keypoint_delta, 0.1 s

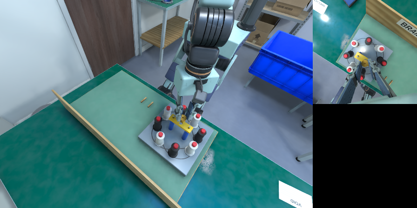R 118 408 261, 1 100 -10, -98 0 -18, 24. Base. Camera 589, 5 80 60, 100 -6 0

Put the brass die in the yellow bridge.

R499504500477501496525501505 B500500500
